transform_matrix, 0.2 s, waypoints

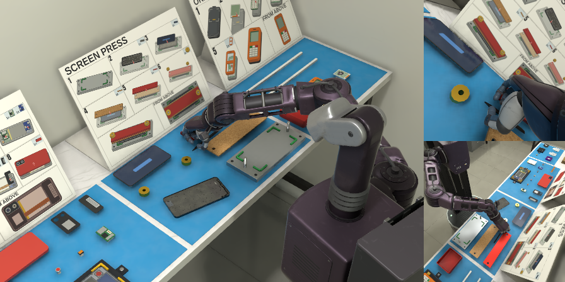R 631 -81 11, 0 0 -100, 98 20 0, 7, tips 15 25 90, 15 53 91, 5 37 63, -8 34 55, -18 33 50. Base. Camera -378 609 1105, 60 -45 -66, -59 -81 0
matrix: -0.204 0.979 0.000 0.631 0.979 0.204 0.000 -0.081 0.000 0.000 -1.000 0.011; gripper: 0.007; thumb: 0.015 0.025 0.090; index: 0.015 0.053 0.091; middle: 0.005 0.037 0.063; ring: -0.008 0.034 0.055; little: -0.018 0.033 0.050
base: 0.000 0.000 0.000

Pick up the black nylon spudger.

matrix: -0.202 0.979 0.000 0.631 0.979 0.202 0.000 -0.081 0.000 0.000 -1.000 0.005; ring: -0.008 0.034 0.056
